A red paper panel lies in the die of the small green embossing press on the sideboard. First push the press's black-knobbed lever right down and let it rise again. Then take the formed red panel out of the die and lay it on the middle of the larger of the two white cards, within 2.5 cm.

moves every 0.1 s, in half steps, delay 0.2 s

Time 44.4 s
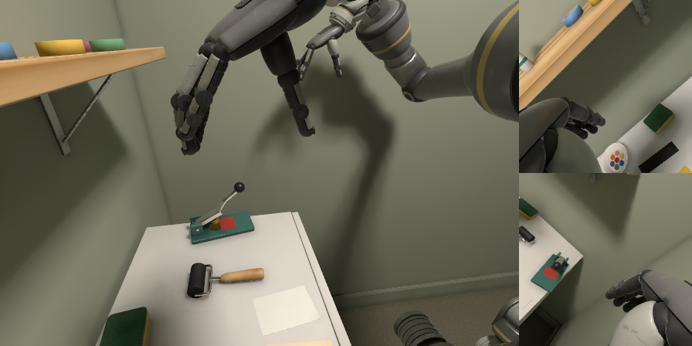C527 R541526425500600500400500491081t513490603i518589604m503590605r489590602l476588586e615539441 L499521304500600500600500509081t513510603i518411604m503410605r489410602l476412586e545498232

hold
Rt506503501i500503499m500501500
Rt531522501i501508497m500508499r500503499
Rt549548489i503521488m500521494r499511496l498504498
Rt544570472i504527481m500528489r497524487l495508494
Rt511576460i504523481m500526486r496526483l492513488
Rt489555468i502514486m500519486l492512488
R500500500i501505494r498510491
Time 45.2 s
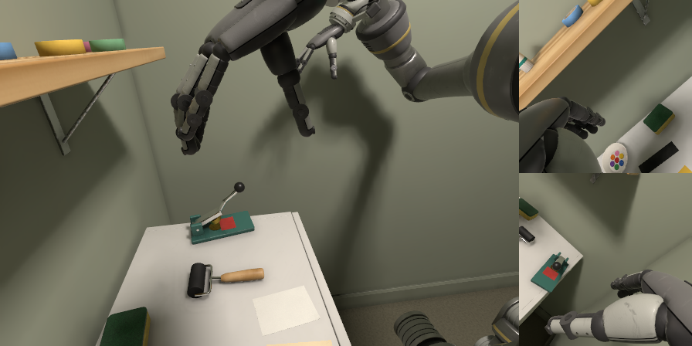C527 R541526425500600500400500491065t561530595i520607594m503609601r488601598l475590584e615539441 L499521304500600500600500509081t513510603i518411604m503410605r489410602l476412586e545498232

Rt488511493m501506494r499504495 L500500500
Rt493505498
R487512492499498504500r500501499
R466532477499498509500l499503497
R448552468497496511500l499503496
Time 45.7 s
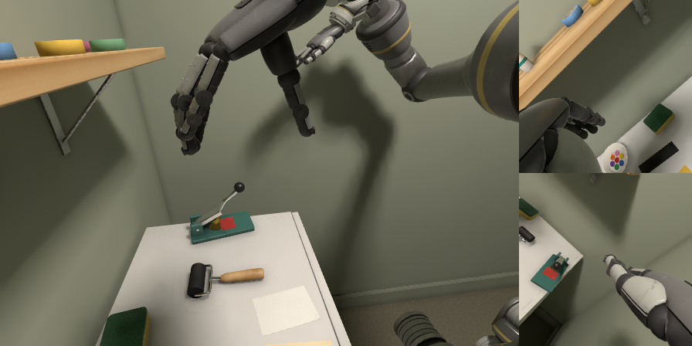C527 R541526425500600500400500491025t549586563i522618585m504629586r485621582l467600575e615539441 L499521304500600500600500509081t513510603i518411604m503410605r489410602l476412586e545498232

R438560463498494515500l499502497
R435562460497494518500l500502498
R434562458497494518500l500502497
R434564458497494516500
R432564458497494518500
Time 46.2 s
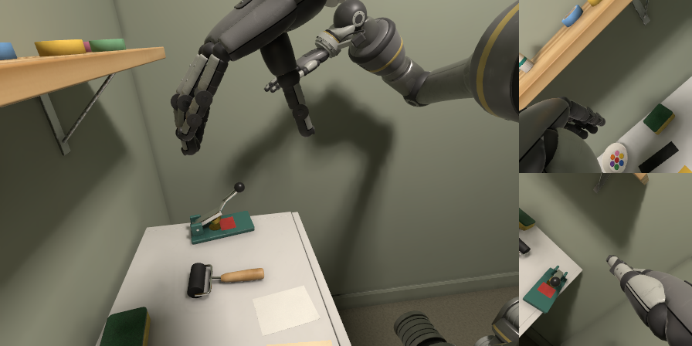C527 R527539416489599498401489487024t547587563i522618585m504629585r485622582l467602574e616542440 L499521304500600500600500509081t513510603i518411604m503410605r489410602l476412586e545498232

R433564460497494518500e485486505
R435566460497494518500
R435568462497496516500
R435568462497496516500
R444560467498496515500e455452510
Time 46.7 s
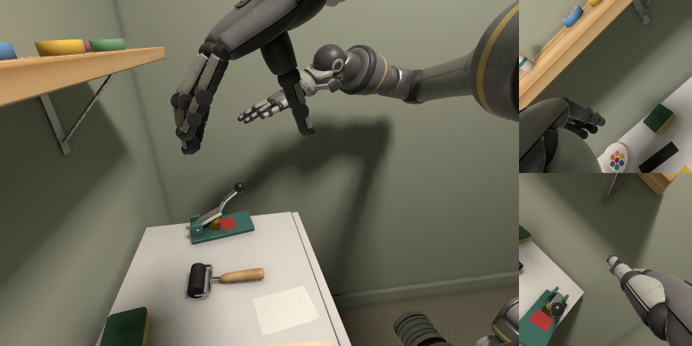C527 R509556405474597494405474482024t547587563i522618585m504629585r485622582l467602573e612540441 L499521304500600500600500509081t513510603i518411604m503410605r489410602l476412586e545497232

R457548476498496513500
R467540481499496509500e465480501
R470536484499498509500e474528491
R464548480499498509500e478582477
R456566472497496509500
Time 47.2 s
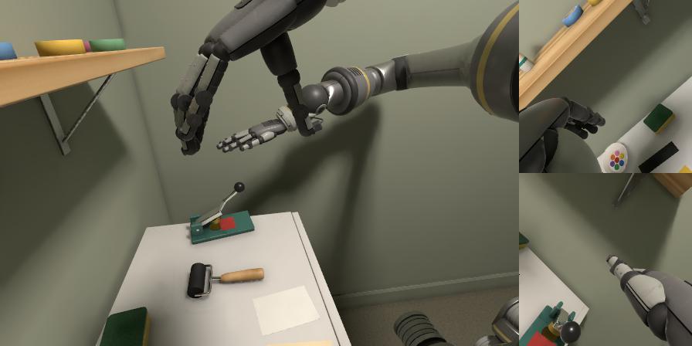C527 R495571396464593491410463479024t547587563i522618585m504629585r485622582l467602573e601531443 L499521304500600500600500509081t513510603i518411604m503410605r489410602l476412586e545497232

R452566469497496511500
R458558473499496511500
R476538483500498506500
R489514493
hold
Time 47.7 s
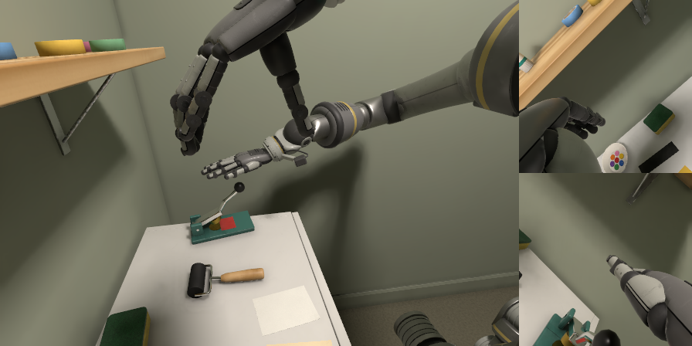C527 R484586390456589488414454477024t547587563i522618585m504629585r485622582l467602573e594553434 L499521304500600500600500509081t513510603i518411604m503410605r489410602l476412586e545498232

hold
hold
hold
hold
R501500502
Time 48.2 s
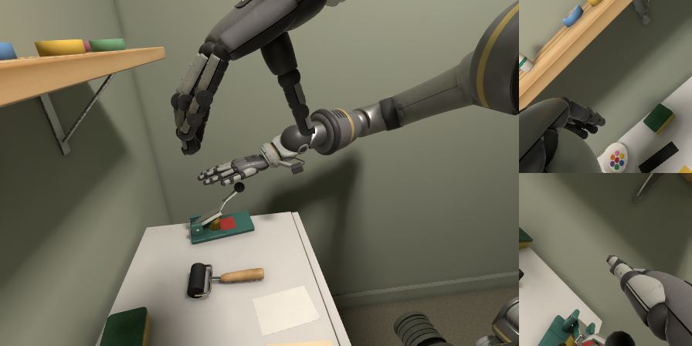C527 R483587389455589488414453477024t547587563i522618585m504629585r485622582l467602573e593556432 L499521304500600500600500509081t513510603i518411604m503410605r489410602l476412586e545498232

hold
R501500502
hold
hold
R494522502
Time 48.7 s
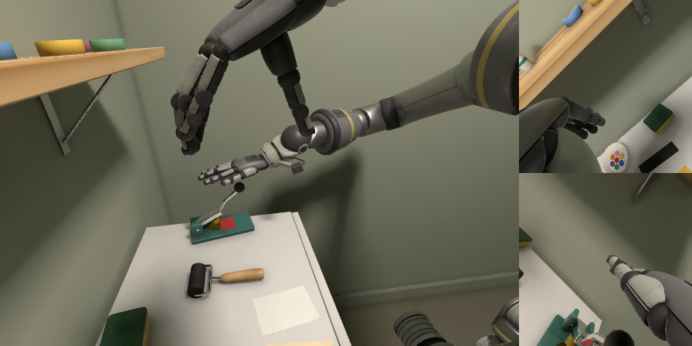C527 R483587389455589488414454477024t547587563i522618585m504629585r485622582l467602573e593556433 L499521304500600500600500509081t513510603i518411604m503410605r489410602l476412586e545498232

R490540501
R494542502
R503532501
R509528503
R514528504
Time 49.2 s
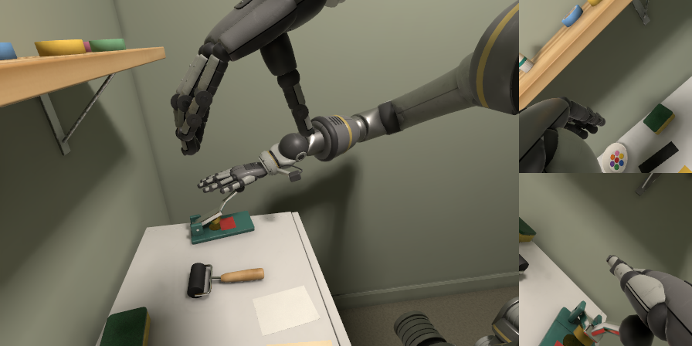C527 R481594389455589488414454477024t547587563i522618585m504629585r485622582l467602573e593559431 L499521304500600500600500509081t513510603i518411604m503410605r489410602l476412586e545498232

R516530505
R518538505500500500500
R518542505
R516546505
R514544504
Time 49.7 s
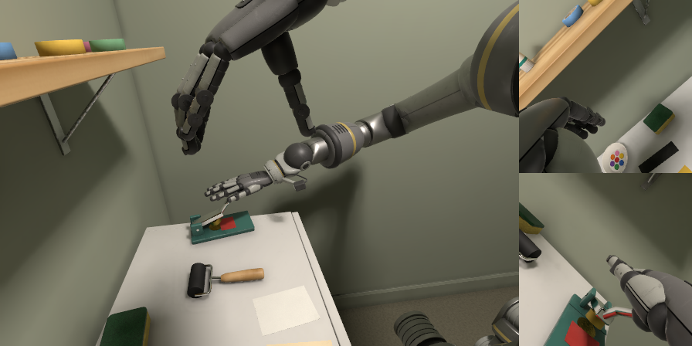C527 R485600390454588488415453477024t547587563i522618585m504629585r485622582l467602573e596561430 L499521304500600500600500509081t513510603i518411604m503410605r489410602l476412586e545498232

R509544501
R504542501
R503542501
R500534500
hold
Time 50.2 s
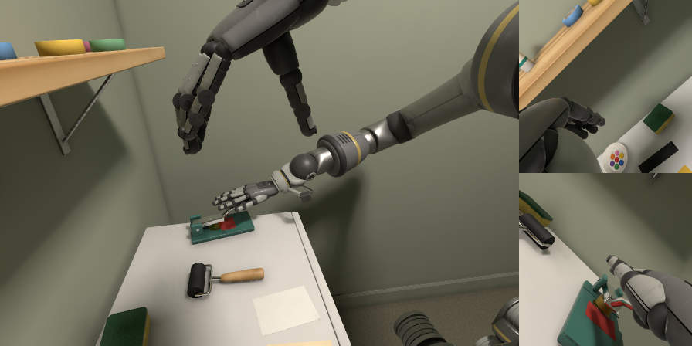C527 R488608391453588488415452477024t547587563i522618585m504629585r485622582l467602573e600565428 L499521304500600500600500509081t513510603i518411604m503410605r489410602l476412586e545498232

hold
hold
R497526499
R497532499
R499534498
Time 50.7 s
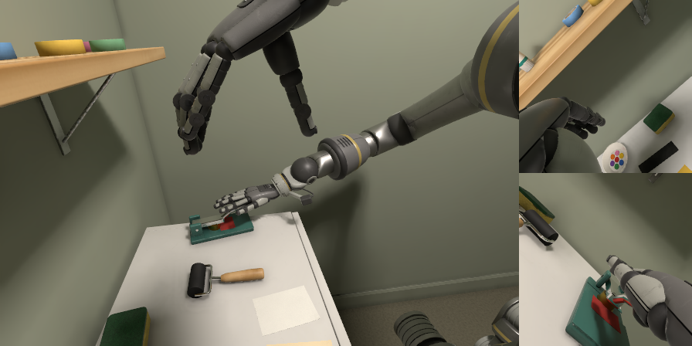C527 R488610391453587488416452477024t547587563i522618585m504629585r485622582l467602573e600566427 L499521304500600500600500509081t513510603i518411604m503410605r489410602l476412586e545498232

hold
hold
hold
R497518499
R493502498
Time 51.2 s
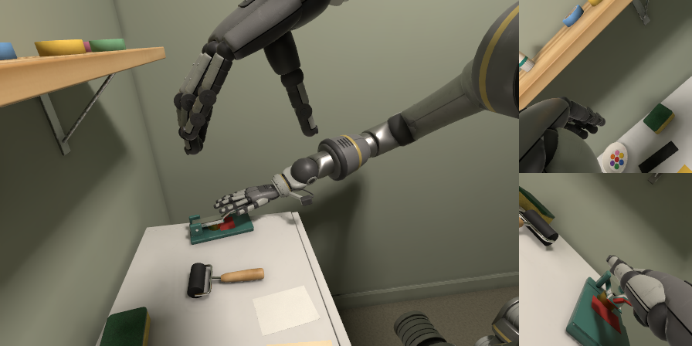C527 R488610391452587488416451477024t547587563i522618585m504629585r485622582l467602573e600566427 L499521304500600500600500509081t513510603i518411604m503410605r489410602l476412586e545498232

R486488496
R484476495
R482474495
R479474494
R479470494
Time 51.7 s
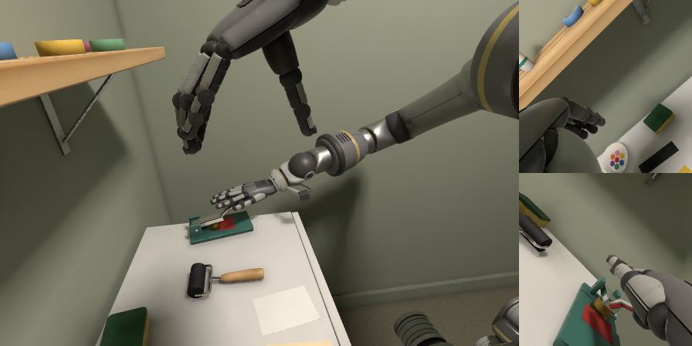C527 R487605391453588488415452477024t547587563i522618585m504629585r485622582l467602573e598564428 L499521304500600500600500509081t513510603i518411604m503410605r489410602l476412586e545498232

R481468491
R495466483501500496500
R513466469500500494500
R529468451500500494500
R543484436503500491500
